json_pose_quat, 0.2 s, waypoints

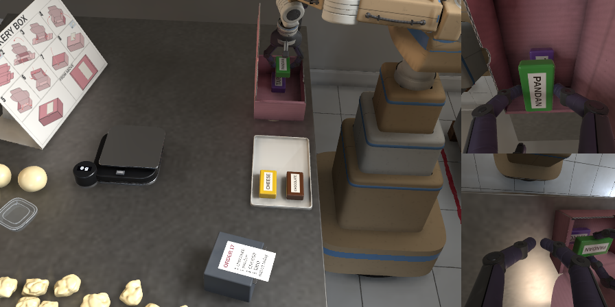R 392 -104 111, 7 24 -97, -1 97 24, 5, tips 0 -11 146, 0 11 146. L 432 36 87, 0 -19 -98, 100 0 0, 41, tips 0 29 146, 0 -29 146. Base. Camera 538 1418 1114, 3 -69 -72, -100 -5 2
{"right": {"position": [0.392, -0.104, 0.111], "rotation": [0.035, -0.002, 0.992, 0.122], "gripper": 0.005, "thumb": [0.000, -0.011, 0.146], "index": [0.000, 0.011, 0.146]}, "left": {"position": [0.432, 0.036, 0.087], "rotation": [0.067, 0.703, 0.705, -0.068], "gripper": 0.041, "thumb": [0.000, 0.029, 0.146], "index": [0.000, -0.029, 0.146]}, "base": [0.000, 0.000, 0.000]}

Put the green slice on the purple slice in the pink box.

{"right": {"index": [0.000, 0.011, 0.147]}, "left": {"position": [0.434, 0.036, 0.083], "gripper": 0.026, "thumb": [0.000, 0.023, 0.145], "index": [0.000, -0.021, 0.145]}}
